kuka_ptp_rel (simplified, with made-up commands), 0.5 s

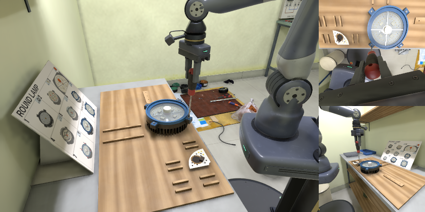R joints -1 6 99 0 75 142, 384 9 245, 0 0 -100, 63 -78 0, 31. Torso joints 501. Camera 384 696 545, 15 -84 -52, -99 -16 -2

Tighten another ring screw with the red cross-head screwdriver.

PTP_REL {A1 0.11, A2 -0.07, A3 -1.29, A4 0.01, A5 1.74, A6 -2.52}
GRIP(21.5)
